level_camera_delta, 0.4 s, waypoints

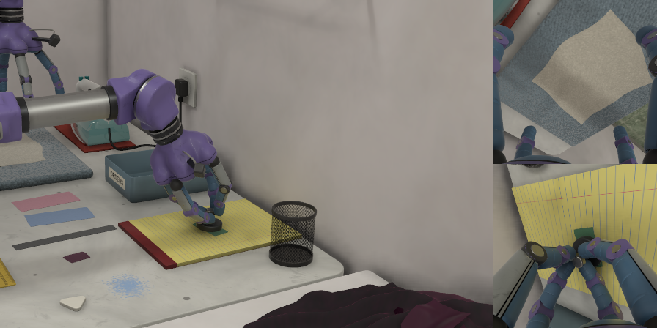R -41 573 1372, 45 87 20, -85 35 39, 13, tips 0 -12 178, 19 1 179, 0 20 179, -14 0 177. L -535 470 1780, 0 100 0, 53 0 -85, 195, tips 0 110 179, 110 0 179, 0 -110 179, -110 0 179. Camera 621, 2 33 94, 100 -5 0

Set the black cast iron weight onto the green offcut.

R500496499500500501522t500484500i513500500m500513499r486500500 L500500500
